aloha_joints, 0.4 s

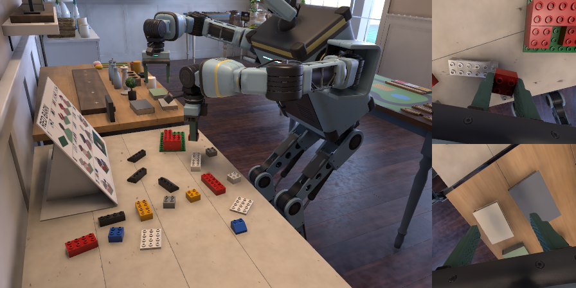R joints 141 49 -103 92 102 -90 -30, 559 -304 179, 1 0 -100, 95 -32 0, 77. L joints 127 22 -98 89 -86 83 35, 548 82 83, 0 -1 -100, -52 -85 1, 30. Torso joints 318. Base. Camera 936 1053 561, -39 -81 -44, -90 43 3
[2.209, 0.389, -1.717, 1.552, -1.504, 1.445, 0.604, 0.28, 2.457, 0.863, -1.794, 1.606, 1.772, -1.573, -0.521, 0.70, 0.318, 0.000, 0.000, 0.000]

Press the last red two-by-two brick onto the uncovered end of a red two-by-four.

[2.198, 0.089, -1.710, 1.274, -1.482, 1.454, 0.785, 0.00, 2.451, 0.862, -1.797, 1.605, 1.770, -1.567, -0.522, 0.70, 0.321, 0.000, 0.000, 0.000]
